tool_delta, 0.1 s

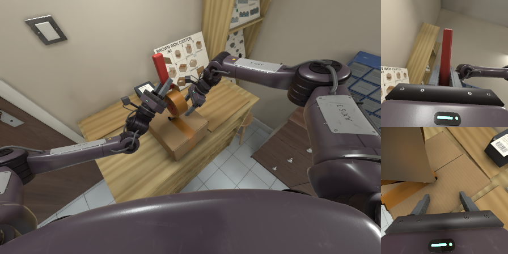R -26 503 461, -58 81 -13, -23 0 97, 75. L -90 305 420, 56 -50 66, 66 -21 -72, 22. Base. Head -6 56. Camera 1453, 0 83 56, 100 0 0

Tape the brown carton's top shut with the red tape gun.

R497500506500499500499 L502465502505500492478 B500500500 E499500
